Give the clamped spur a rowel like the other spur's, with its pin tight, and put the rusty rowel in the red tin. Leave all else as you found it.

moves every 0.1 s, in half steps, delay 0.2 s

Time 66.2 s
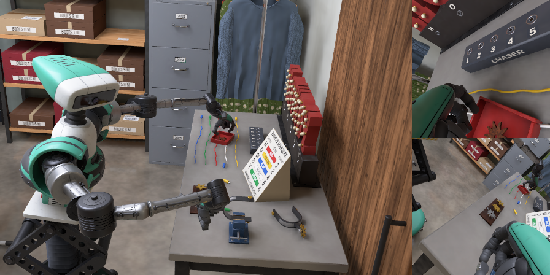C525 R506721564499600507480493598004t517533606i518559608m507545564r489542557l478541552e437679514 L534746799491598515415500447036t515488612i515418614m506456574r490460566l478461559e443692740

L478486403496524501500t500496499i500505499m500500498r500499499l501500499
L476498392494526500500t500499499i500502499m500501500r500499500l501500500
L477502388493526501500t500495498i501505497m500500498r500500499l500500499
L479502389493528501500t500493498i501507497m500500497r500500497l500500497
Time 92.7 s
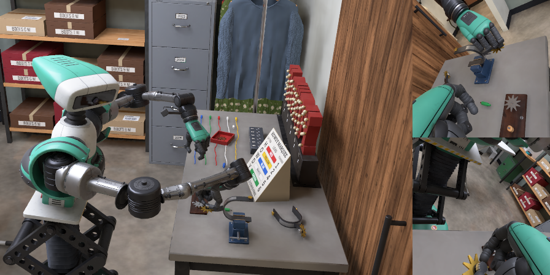C525 R511730604495600505419493559005t517532607i518560609m506544574r490540566l479539559e464685545 L499712665500600500442500581034t515487609i515419610m506457574r490460566l479461560e433684748

R500498497497490500500t501508496m500500497l501501497
Rt500509496i501491496m500500497r500500497
R500498497497500500500m500500497r500500497l501501498
Rt501508496i501492496m500500497l500500498
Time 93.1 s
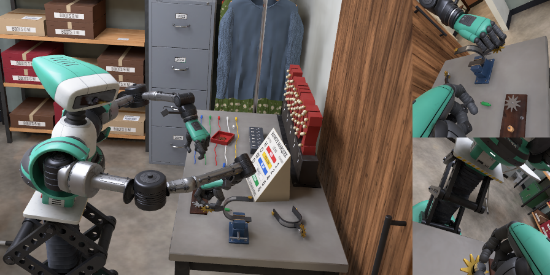C525 R511730604494600504409492542004t518532606i519559608m506544571r491540563l479539556e467685555 L499712665500600500442500581034t515487609i515419610m506457574r490460566l479461560e433684748

R500500500499520498500t501504498i501495498m500500497r500500497l500500498
R502500499500564500500m500500497l500500498e474500433
R500500497500598500500m500500497r499500497l500501498
R500500494502610499500t501505497i501494497m500500497r499501498l500501498
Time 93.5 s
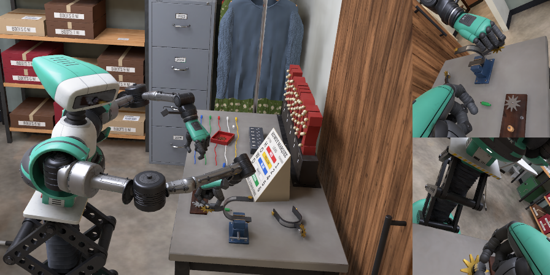C525 R511730604494600503414494551004t518533607i518559608m506544567r491540560l479540554e467685553 L499712665500600500442500581034t515487609i515419610m506457574r490460566l479461560e433684748

R500502494503614500500t501506497i501493497m500501498e432500390
R499502496503614500500t501507496i501492496r500501499l500501499
R499502496503610500500t501508496i502491495m500501499r500501499l500501499
R499502496502604499500i502490495e434478435
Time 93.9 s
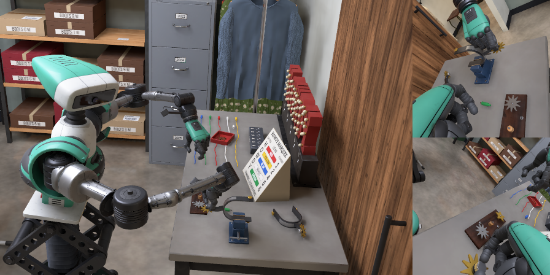C525 R511730604498600506477494597004t518533606i518559608m506544563r490541558l479541552e456685532 L499712665500600500442500581034t515487609i515419610m506457574r490460566l479461560e433684748

R499502496502598499500r500501499
R497502497502590499500r500501499
R497502497502586499500
R497502497502584499500
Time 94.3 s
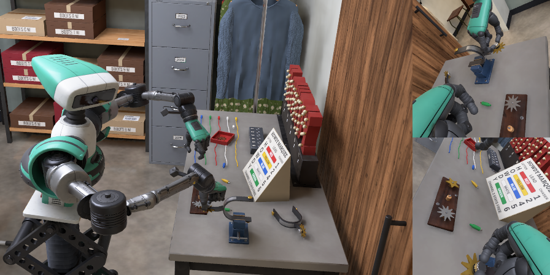C525 R511730603503600505548494588004t518533606i518559608m506545563r490542557l478542551e443681519 L499712665500600500442500581034t515487609i515419610m506457574r490460566l479461560e433683748

R496502498502588499500
R496502498502590499500
R496502498500598500500
R496502498500608500500e563486562
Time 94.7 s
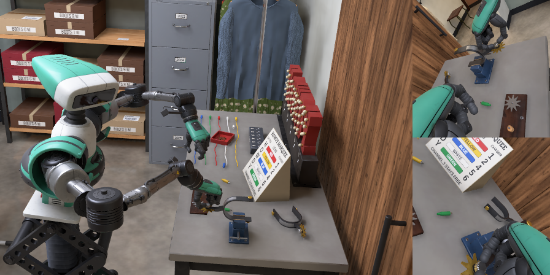C525 R511730603506600503590493543004t518533606i518559608m506545563r490542556l478542551e441677517 L499712665500600500442500581034t515487609i515419610m506457574r490460566l479461560e433683748

R497502500500612500500
R496502501500614500500
R496502501500614500500e569492605
R496502501498610501500t500507497i501491496r500501500e554466606
